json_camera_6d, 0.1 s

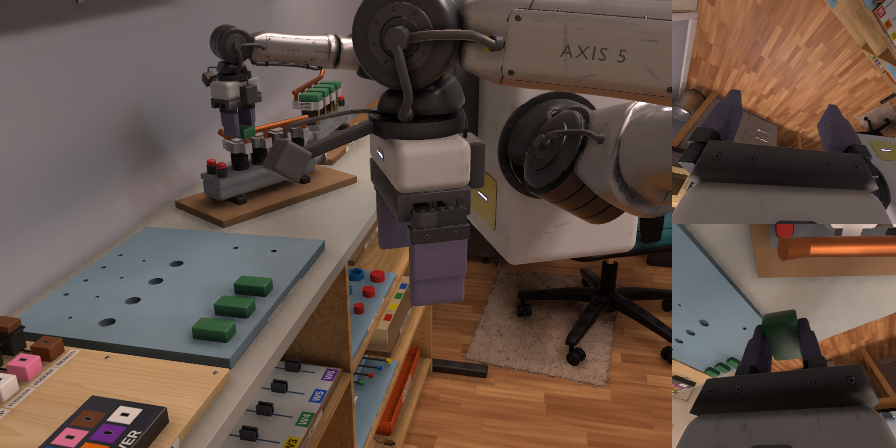R -201 -199 1518, 5 93 36, 62 -32 72, 34. L 64 26 568, 5 93 37, -16 -36 92, 94. Base. Camera 1476, -5 -93 -37
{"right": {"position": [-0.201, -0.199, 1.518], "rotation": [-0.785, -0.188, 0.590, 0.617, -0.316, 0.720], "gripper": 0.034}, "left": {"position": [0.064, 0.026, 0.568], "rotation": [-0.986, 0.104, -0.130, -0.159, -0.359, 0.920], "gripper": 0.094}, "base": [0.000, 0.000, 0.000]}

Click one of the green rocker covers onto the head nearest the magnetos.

{"right": {"position": [-0.214, -0.231, 1.557], "rotation": [-0.751, -0.208, 0.626, 0.658, -0.308, 0.687], "gripper": 0.000}, "left": {"position": [0.064, 0.026, 0.568], "rotation": [-0.986, 0.104, -0.130, -0.159, -0.358, 0.920], "gripper": 0.094}, "base": [0.000, 0.000, 0.000]}
